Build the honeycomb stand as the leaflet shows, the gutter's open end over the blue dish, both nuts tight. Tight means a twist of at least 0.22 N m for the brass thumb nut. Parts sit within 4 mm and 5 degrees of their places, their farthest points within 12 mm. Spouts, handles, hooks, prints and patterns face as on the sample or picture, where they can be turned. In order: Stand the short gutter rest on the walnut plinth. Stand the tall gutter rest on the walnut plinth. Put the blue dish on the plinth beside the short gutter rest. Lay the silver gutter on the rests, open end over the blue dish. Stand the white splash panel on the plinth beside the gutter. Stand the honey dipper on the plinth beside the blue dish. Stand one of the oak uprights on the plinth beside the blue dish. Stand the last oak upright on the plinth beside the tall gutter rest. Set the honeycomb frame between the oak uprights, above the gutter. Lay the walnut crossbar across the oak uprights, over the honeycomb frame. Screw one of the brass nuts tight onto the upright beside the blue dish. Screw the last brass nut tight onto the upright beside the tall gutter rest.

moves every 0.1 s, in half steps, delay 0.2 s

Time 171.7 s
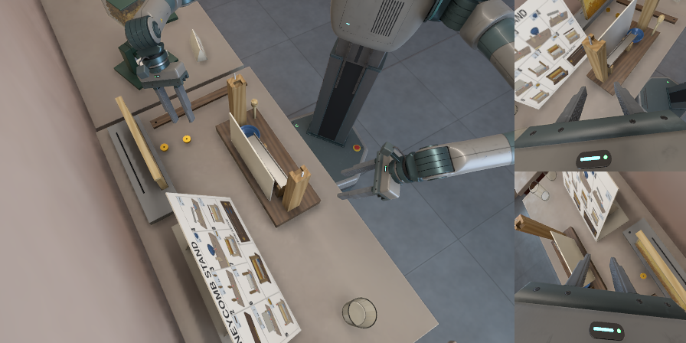C565 R441711394525589462405531510047e438674501 L566721344442581509519503598066e687655359

R389570539483462517500 L560496502497454510500
R389570539481462517500 L560496502497454510500
R389568539481462517500 L560496502498454511500
R389568539481462519500 L560496502498454513500
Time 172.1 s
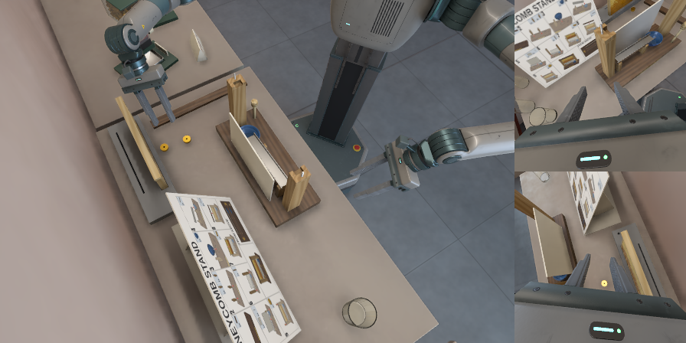C565 R422723400526587458403522487047e439677506 L575720344439579491493506600066e700652364

R389568539481464519500 L556496502498456513500
R391568541483464519500 L551496501498462513500
R398564536483466519500 L539496501500470511500
R409556532484470516500 L528496501499480509500
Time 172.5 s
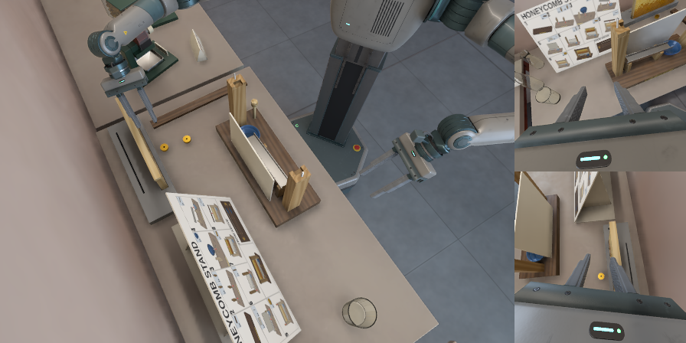C565 R404734406527585455407511465047e439681504 L584720344438574475469506595066e710656369

R430544525488478515500 L516496498499488504500
R454530519493484511500 L509498501
R476516511
hold
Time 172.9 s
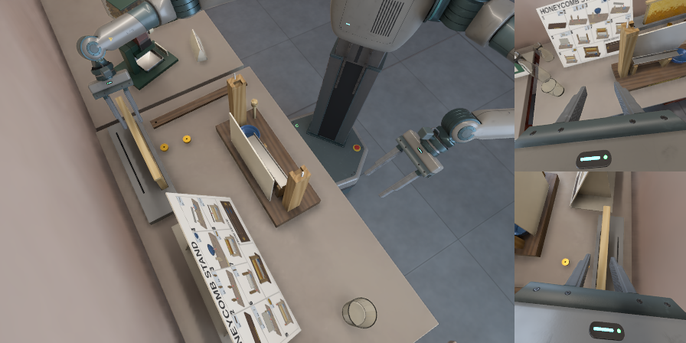C565 R391742411527584452412501452047e440683495 L587720344438572469460505592066e714658371

hold
hold
hold
hold
hold
